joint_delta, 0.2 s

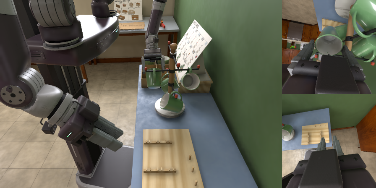R joints 71 27 38 106 -94 -45 12, 312 -439 352, 68 17 -71, 25 -97 1, 26. L joints 34 57 43 96 81 51 -20, 306 146 224, 19 -80 -58, 97 22 1, 94. Torso joints 934. Base. Camera 446 -699 686, -20 79 -58, 97 22 -4

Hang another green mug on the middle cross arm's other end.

L504499499501495498501500 B500500500
